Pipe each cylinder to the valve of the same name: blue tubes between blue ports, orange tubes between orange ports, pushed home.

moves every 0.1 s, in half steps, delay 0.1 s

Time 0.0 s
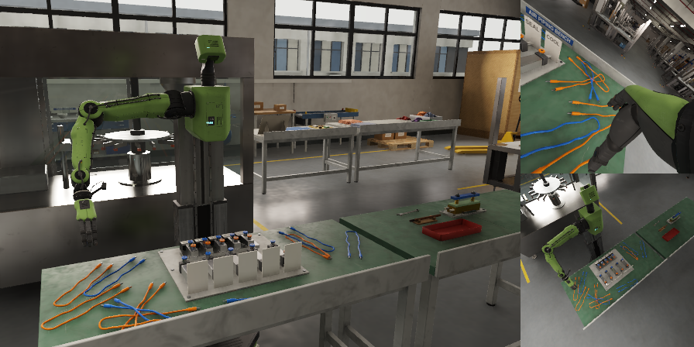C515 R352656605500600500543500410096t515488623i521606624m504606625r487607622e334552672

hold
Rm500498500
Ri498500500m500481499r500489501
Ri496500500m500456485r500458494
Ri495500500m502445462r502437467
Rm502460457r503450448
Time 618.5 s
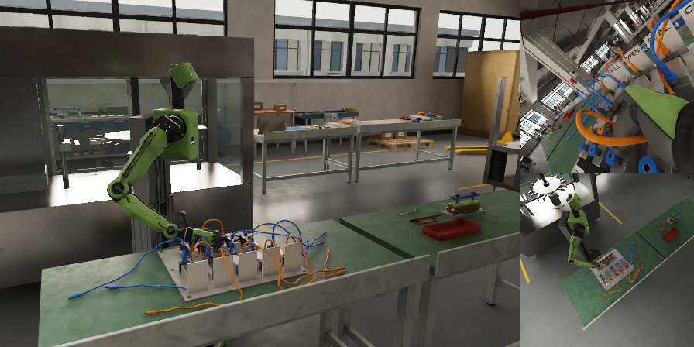C515 R467679667577518561561505421000t517538605i519557608m506546563r490543555e356634675

hold
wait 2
R498500499500500500500
hold
hold
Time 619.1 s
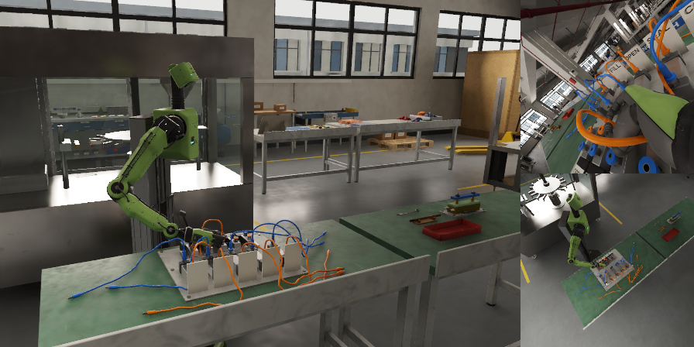C515 R467679667577518561562506421000t517538605i519557608m506546563r490543555e356633675

hold
R500500500500500500500
hold
hold
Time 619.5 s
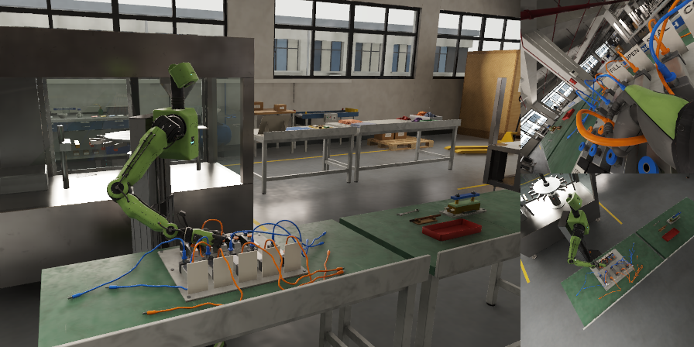C515 R467679667577517561561506421000t517538605i519557608m506546563r490543555e356633675

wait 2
Rt503515491i503484490
Rt500499500i500499500
Rt500499500i500501500
Rt500498500i500502500
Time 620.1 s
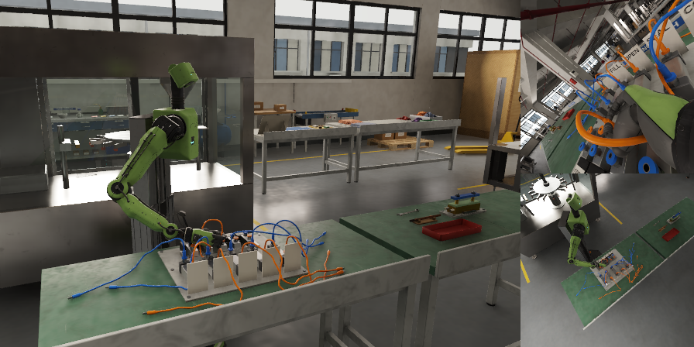C515 R467679667577517561561506421000t517537606i519558609m506546563r490543555e356633675

Rt500497499i500503499
Rt500495501i499505499m500499503r500499503
Rt501495501i499504499m500498507r500498506
Rt501497501i499502500m500498507r500498508
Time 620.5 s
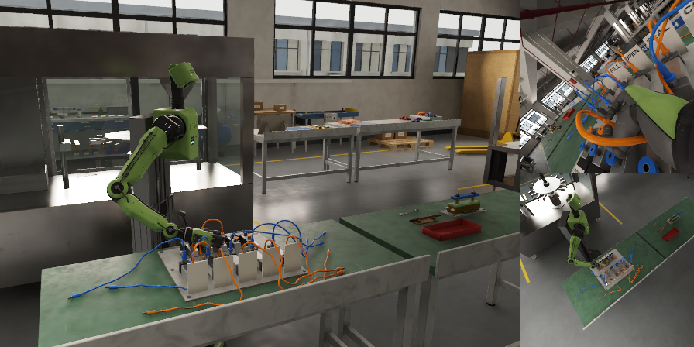C515 R467679667577518561561506421006t516532606i518563608m506545564r490542557e356633675

R500500500497500501500t501499500m500499507
R500500500493498501500i500499500m500500505r500499504
R498500499489498504500r500500503
R499498497489498510500r500500502
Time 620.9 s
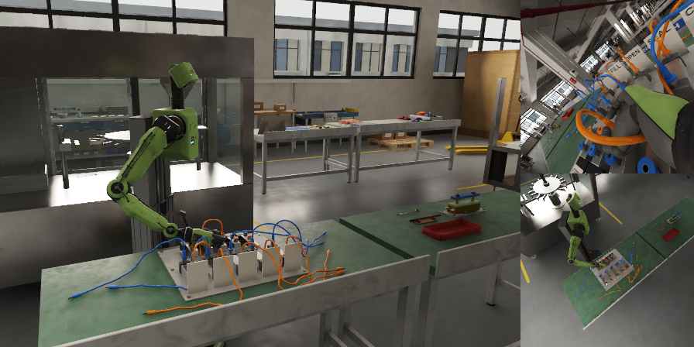C515 R467679667577520561562504422008t518531606i518564608m506543572r490540564e356633675

R499496497488496512500m500500501
R500494500488496512500
R500494500489496510500
R501494498487496510500
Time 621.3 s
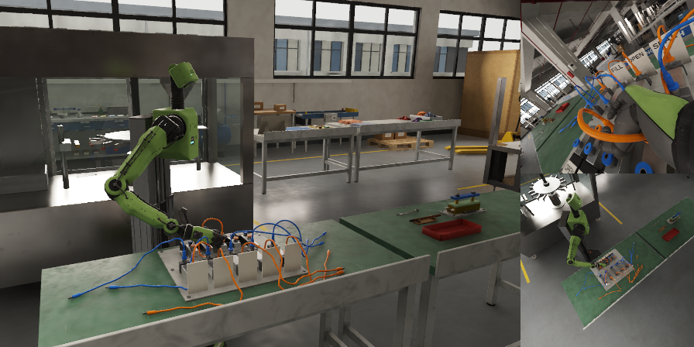C515 R467678667572533561564502423008t518531606i518563608m506543574r490540566e355628669

R501494498486496511500
R500494500488496512500
R500496500490498509500
hold
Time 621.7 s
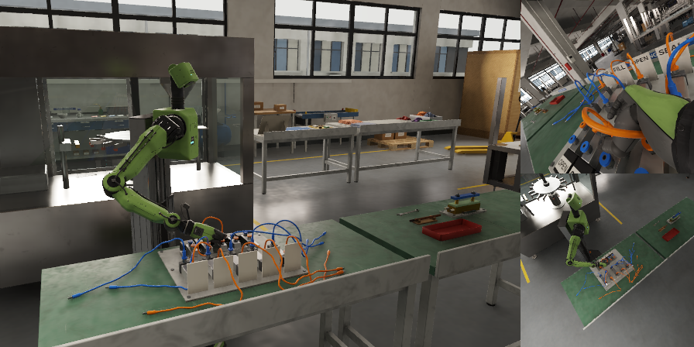C515 R466678666568543559566500424007t518531606i518563608m506543574r490540566e354624665

hold
hold
R500496500502498501500t500505500i501495500
R501494498
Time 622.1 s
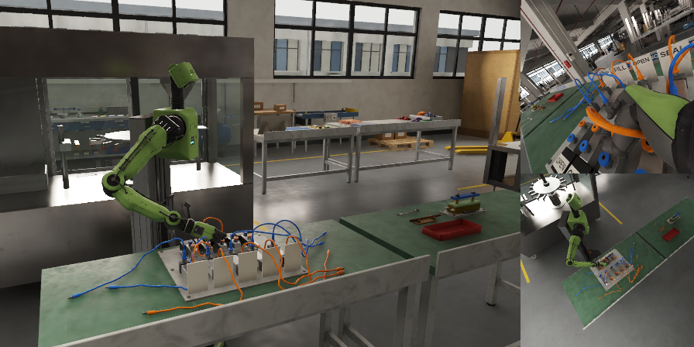C515 R466678666567545559566500425007t518531606i518563608m506543574r490540566e354623665

Ri501495500
R500500500i500495500
Rt500496500i500495500
Rt501502498i501495497
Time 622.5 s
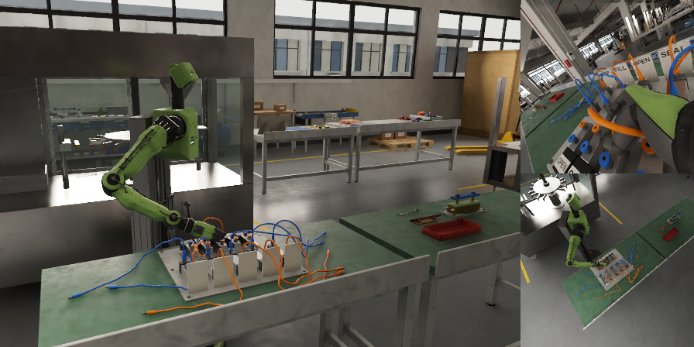C515 R466677666566545559566500425001t518534606i518557609m506543574r490540566e355622664

Rt502515491i504485489m500500498r500500498
Rt503526483i505478481m500500497r500500497
Rt504529480i506475479m500500497
Rt504529478i507474478m500500497r500500497
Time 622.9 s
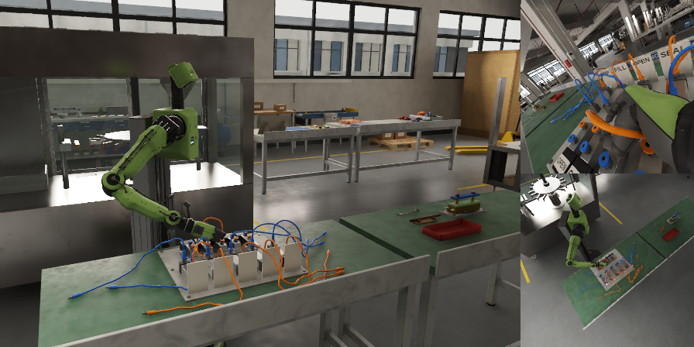C515 R466677666566545559566501425000t518537606i519553606m507543571r490540563e355622664

Rt504527479i506477481m500500497r500500497
Rt503523483i505479484
Rt502517489i503485490m499500500r500500501
Rt500503498i500500499m500500502r500500503
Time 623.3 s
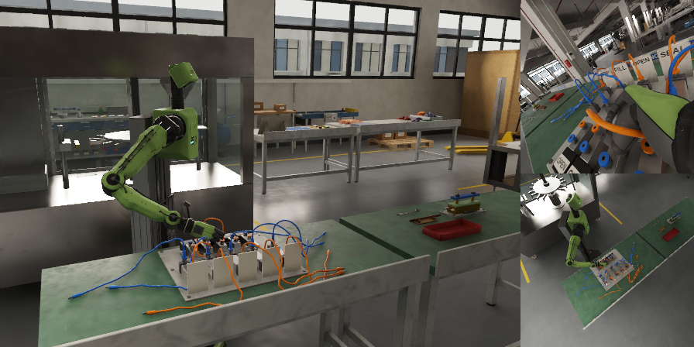C515 R466677666566545559566501425000t518541604i520551605m507543569r490540561e355622664

Rt499492503i498511502m500500505r500500505
Rt499490503i498512502m500500505
Rm500500502
Rt500493502m500500501
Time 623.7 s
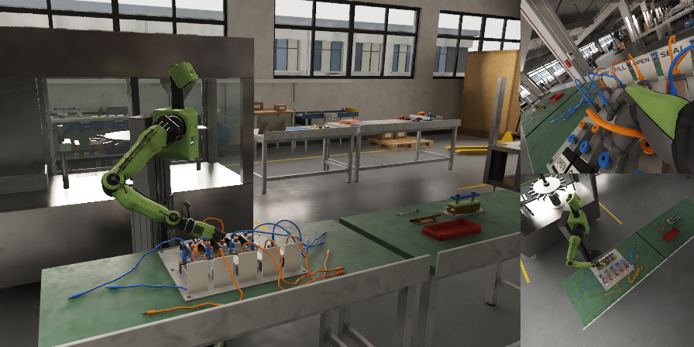C515 R466677666566545560567500425005t517532607i518562607m506543574r490540566e355622664

Rt500498499
Rt500500499
hold
R501500503
hold
R502500501
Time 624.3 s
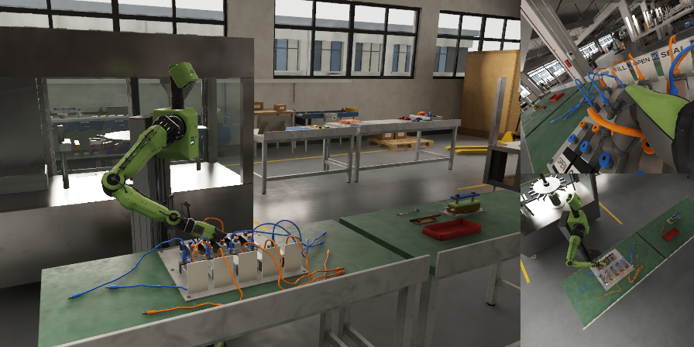C515 R466677666567545559566500425007t517531606i518563608m506543574r490540566e355622664

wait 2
Rt500504500i500496500
Rt500505500
Ri500495500
Ri500495500
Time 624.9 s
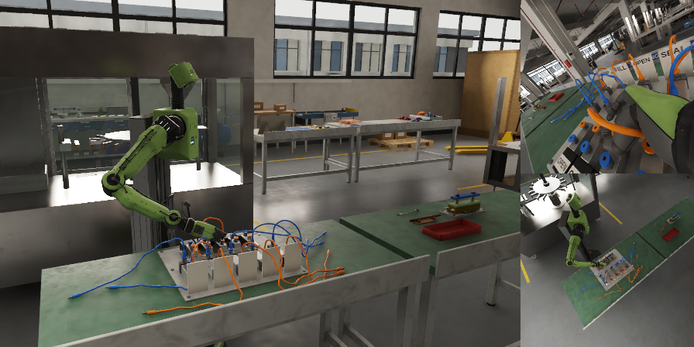C515 R467677666567545559566500425001t517535606i518559608m506543574r490540566e355622664

Rt500499500i501495500
Rt501502498i501495498
Rt502516491i503484490m500500498r500500498
Rt504526482i506477481m500500497r500500497
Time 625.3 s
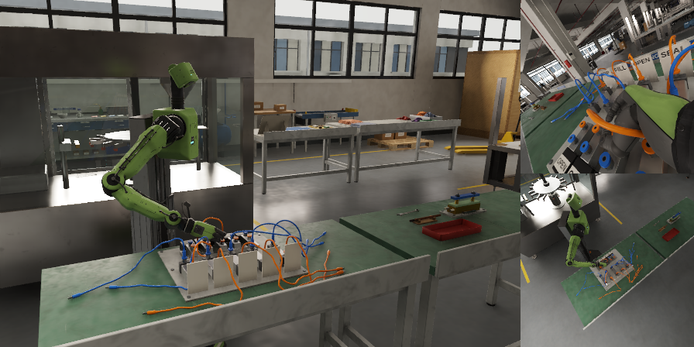C515 R467677666567545559566500425000t518534606i519556608m506543574r490540565e355622664

Rt504529478i506473477m500500497
Rm500500497r500500497
Rt505529477i507473476m500500497r500500497
Rt505529477i507472476m500500497
